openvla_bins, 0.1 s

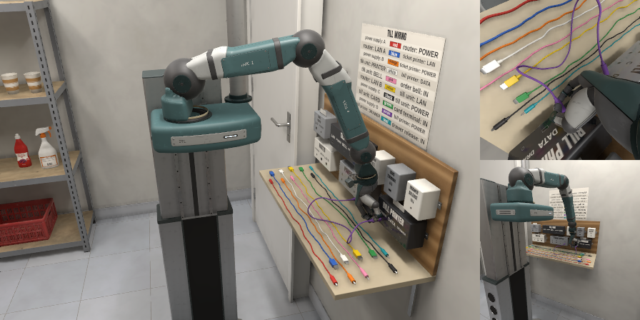R 430 197 1245, 45 87 -21, -14 30 94, 0, tips 19 35 106, 19 56 108, 7 45 63. Base. Camera 1664, -3 -91 -41

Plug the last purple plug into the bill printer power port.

129 127 128 128 128 128 1 128 128 128 128 128 128 128 128 128 128 128 128
